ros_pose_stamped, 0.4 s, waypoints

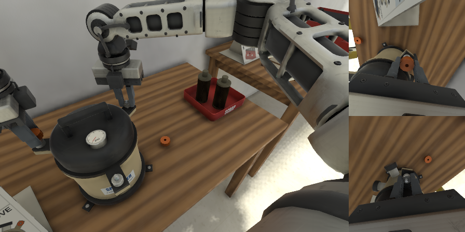R 510 -102 189, 0 0 -100, -51 -86 0, 20. L 481 125 202, 0 0 -100, 100 7 0, 34. Base. Camera 111 -39 508, 62 -34 -70, -48 -88 0
right_pose: {position: {x: 0.5102, y: -0.1018, z: 0.1886}, orientation: {x: 0.964, y: -0.265, z: 0.000, w: 0.001}}
right_gripper: {position: 0.0196}
left_pose: {position: {x: 0.4813, y: 0.1255, z: 0.2017}, orientation: {x: -0.682, y: -0.732, z: 0.000, w: 0.001}}
left_gripper: {position: 0.0339}
base: {forward: 0.0000, left: 0.0000, turn_left: 0.000}

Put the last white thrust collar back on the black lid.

right_pose: {position: {x: 0.5107, y: -0.1017, z: 0.1806}, orientation: {x: 0.964, y: -0.265, z: 0.000, w: 0.001}}
right_gripper: {position: 0.0003}
left_pose: {position: {x: 0.4812, y: 0.1251, z: 0.1994}, orientation: {x: -0.682, y: -0.731, z: -0.001, w: 0.001}}
left_gripper: {position: 0.0004}
base: {forward: 0.0001, left: 0.0000, turn_left: 0.000}
